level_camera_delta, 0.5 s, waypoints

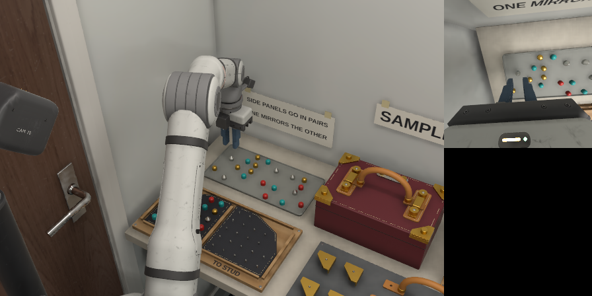R -22 979 1162, 0 100 0, 84 0 -54, 20. Camera 1849, -3 65 76, 100 5 0

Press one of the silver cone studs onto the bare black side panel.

R500529500
